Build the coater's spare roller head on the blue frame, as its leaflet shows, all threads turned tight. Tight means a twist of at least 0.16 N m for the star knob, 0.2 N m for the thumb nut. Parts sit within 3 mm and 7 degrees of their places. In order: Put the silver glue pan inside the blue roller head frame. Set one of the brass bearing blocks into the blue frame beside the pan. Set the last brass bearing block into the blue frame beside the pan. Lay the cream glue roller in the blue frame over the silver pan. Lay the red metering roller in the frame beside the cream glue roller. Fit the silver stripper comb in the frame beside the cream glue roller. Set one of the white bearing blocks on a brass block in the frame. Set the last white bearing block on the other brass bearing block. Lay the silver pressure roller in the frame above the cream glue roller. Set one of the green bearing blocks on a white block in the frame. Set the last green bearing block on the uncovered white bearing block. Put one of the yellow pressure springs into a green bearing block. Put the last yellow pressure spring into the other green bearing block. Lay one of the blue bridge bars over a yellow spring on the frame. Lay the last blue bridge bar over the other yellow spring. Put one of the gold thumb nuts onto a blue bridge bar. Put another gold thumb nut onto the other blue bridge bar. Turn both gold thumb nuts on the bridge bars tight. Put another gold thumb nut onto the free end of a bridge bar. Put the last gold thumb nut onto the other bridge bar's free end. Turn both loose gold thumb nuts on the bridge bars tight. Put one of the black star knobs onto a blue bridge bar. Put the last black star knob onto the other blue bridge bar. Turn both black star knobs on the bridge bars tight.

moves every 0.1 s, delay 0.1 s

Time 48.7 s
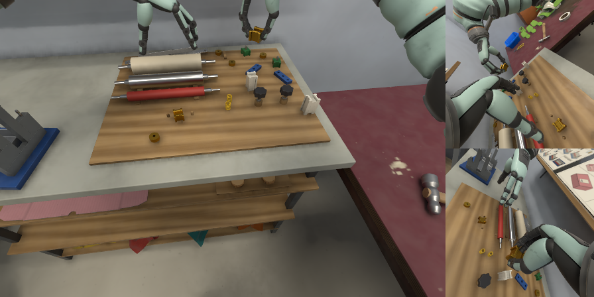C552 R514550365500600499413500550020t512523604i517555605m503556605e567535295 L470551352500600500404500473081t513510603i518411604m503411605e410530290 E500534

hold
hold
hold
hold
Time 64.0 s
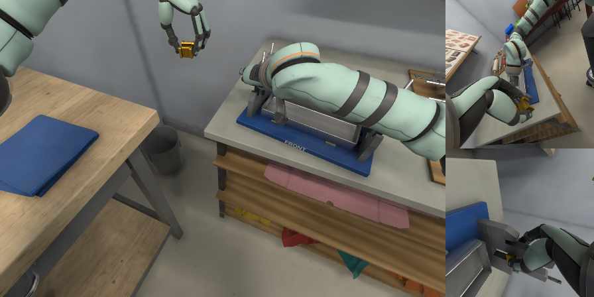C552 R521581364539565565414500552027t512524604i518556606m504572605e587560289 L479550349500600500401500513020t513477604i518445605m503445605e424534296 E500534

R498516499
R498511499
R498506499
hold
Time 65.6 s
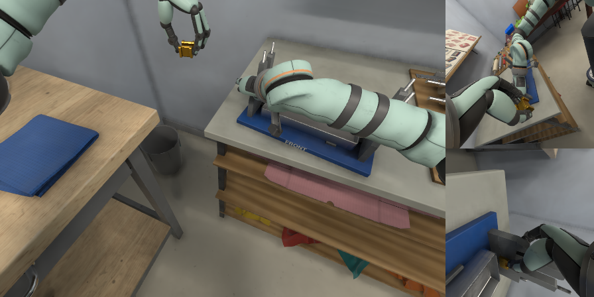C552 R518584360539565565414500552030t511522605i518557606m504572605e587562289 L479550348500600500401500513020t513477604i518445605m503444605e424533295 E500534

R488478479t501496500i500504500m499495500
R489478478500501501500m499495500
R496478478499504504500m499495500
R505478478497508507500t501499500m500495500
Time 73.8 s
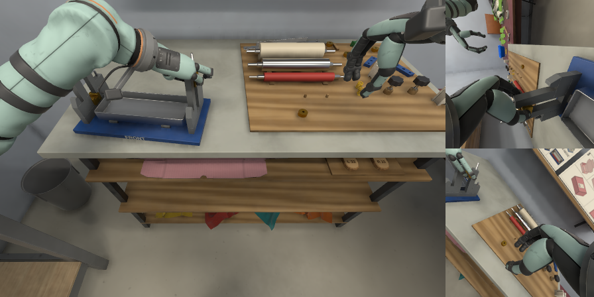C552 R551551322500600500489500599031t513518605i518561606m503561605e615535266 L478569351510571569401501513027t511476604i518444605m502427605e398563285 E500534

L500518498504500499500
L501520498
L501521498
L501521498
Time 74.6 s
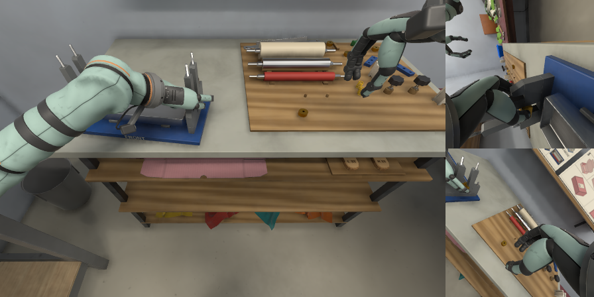C552 R551551322500600500489500599031t513518605i518561606m503561605e615535266 L478585350511566574401502513027t510475604i518444605m502427605e395574280 E500534

L501507498
hold
L501502499
hold
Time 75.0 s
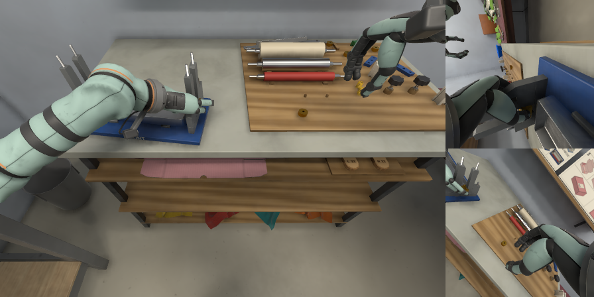C552 R551551322500600500489500599031t513518605i518561606m503561605e615535266 L478588350511566574401502513027t510475604i518444605m502427605e395576279 E500534

hold
L501501499500500501500t503487496i500510497
Lt501495499i500503499
L500500498t500501500i500499500
R500496500 L500499497
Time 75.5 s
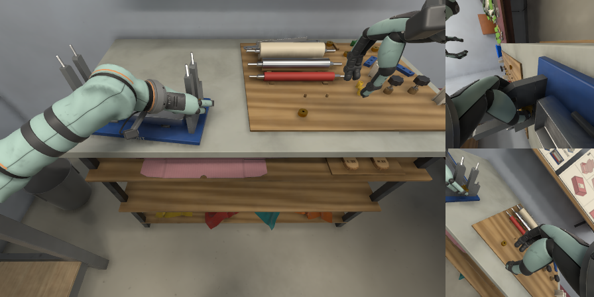C552 R551551322500600500489500599031t513518605i518561606m503561605e615535266 L478588350510566575401501513028t510476604i518443605m502427605e395576279 E500534

R501494501 L500495495m500502500
R503496508500501500500 L499491490m500503500
R506498518500502500500 L498488486i500501500m500504500
R510499530500502500500 L497484483499498499500m500505500
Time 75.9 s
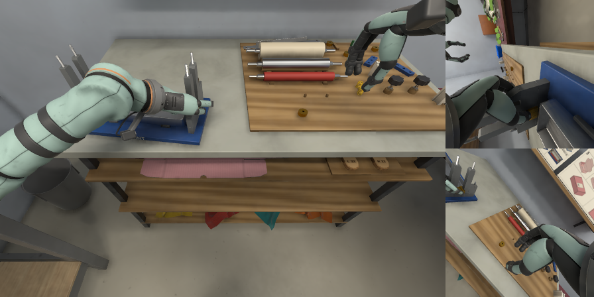C552 R552550326500600500490500600031t513518605i518561606m503561605e614535267 L478586347510566575401501513029t510477604i518443605m502429605e394575279 E500534

R514499541500503500500 L498480481498495497500t501504500i500496500m501505500
R517500549501504500500 L499477480496488494500t502505500m501505500
R518500552501505500500 L499474479494481491500m501505500
R516500547501504499500 L500472478492474488500m501505500e505495505
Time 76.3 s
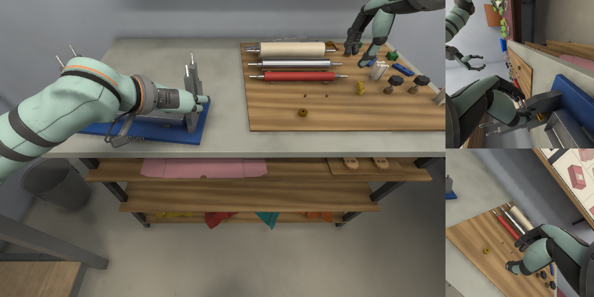C552 R559550345499600499495501600031t513518605i518561606m503561605e609538274 L477577339504569573400508499030t511480604i518440605m503435605e391572277 E500534

R513499539501503499500 L500470479490468484500
R510499527502503500500 L495470481488464482500
R506499516 L487471482486463482500
R502498507 L476473485483465483500
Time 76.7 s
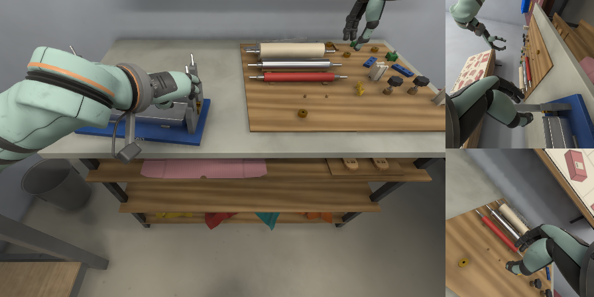C552 R564551360499600499500501600031t513518605i518561606m503561605e601541281 L475565330489580559417526450030t512482604i518439605m504439605e394567281 E500534

L464476488480466484500
L454479490477468485500
L448481492477471485500
L452483494479475487500
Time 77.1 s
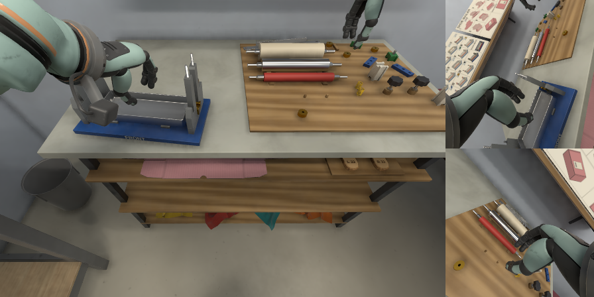C552 R564551362500600500500500600031t513518605i518561606m503561605e600541282 L458556325489596525459519411030t512482604i518439605m504439605e388550279 E500534

L461486495482479489500
L473491496488485493500
L484494497493492496500
L492496498497496498500
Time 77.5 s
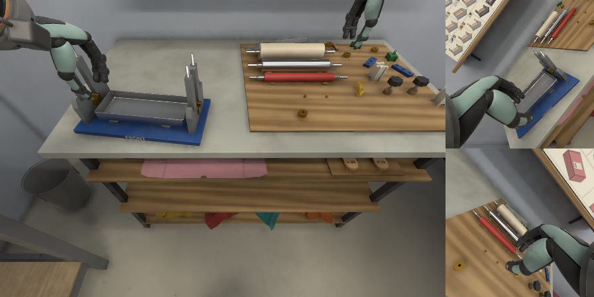C552 R564551362500600500500500600031t513518605i518561606m503561605e600541282 L443552322500600501487501401030t512482604i518439605m504439605e379539269 E500534

hold
hold
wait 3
R501498499 L501499500
hold
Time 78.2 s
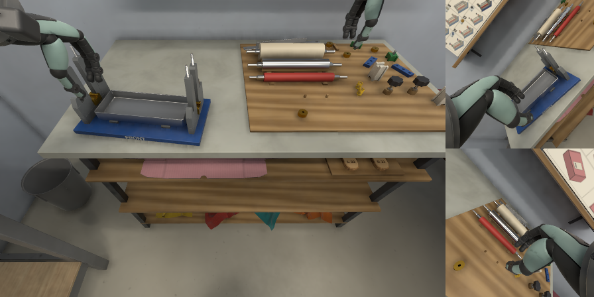C552 R564551362500600500500500600031t513518605i518561606m503561605e600541282 L442551322501600500489500401030t512482604i518439605m504439605e378538268 E500534

hold
hold
Le501499501
Le498487494
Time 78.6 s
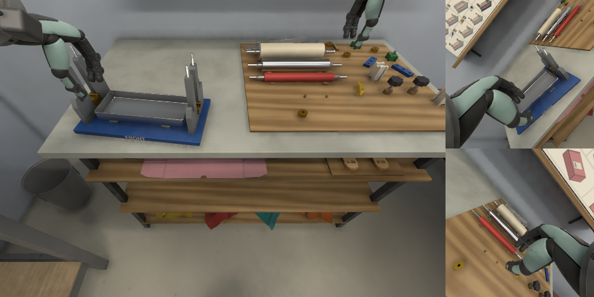C552 R565551362500600500500500600031t513518605i518561606m503561605e600541282 L442552322501600500489500401030t512482604i518439605m504439605e378538268 E500534

Le497477489
Le499475489
Re498500502 L500498499e500478490
Re496504504 Le501472487
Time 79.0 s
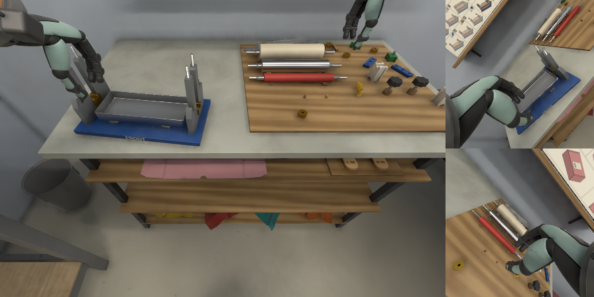C551 R565551362500600500500500600031t513518605i518561606m503561605e600541282 L442552322500600500489500401030t512482604i518439605m504439605e377532265 E500534

L499498499500500500500e501478489
Le503481492
Le503486495
hold
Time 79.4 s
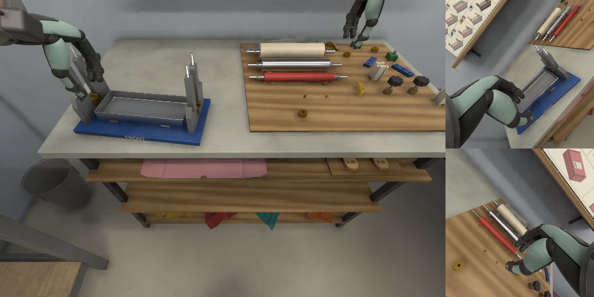C552 R565551362500600500500500600031t513518605i518561606m503561605e600542282 L442552322500600500489500401030t512482604i518439605m504439605e377520258 E500534

hold
hold
hold
hold
